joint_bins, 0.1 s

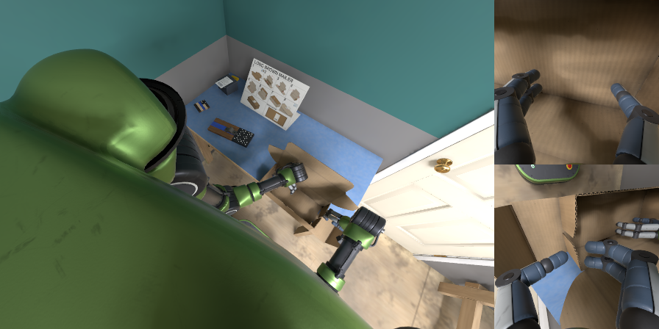R joints 0 -12 117 -15 -101 -89, 399 -189 981, 9 43 -90, 2 90 43, 22, tips 0 -20 129, 12 19 131, -12 17 130. L joints -26 2 86 -27 -97 -67, 445 73 881, 3 -20 -98, 4 98 -20, 106, tips 0 62 145, 12 -61 146, -12 -60 147. Torso joints 794. Base. Camera 77 37 1779, 34 28 -90, 64 -77 0

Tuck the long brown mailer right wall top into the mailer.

156 128 124 143 133 108 67 128 132 128 128 124 128 128 124 128 128 128 128 128 128 128 228 128 128 128 128 128 128 128 128 128 128 128 128 128
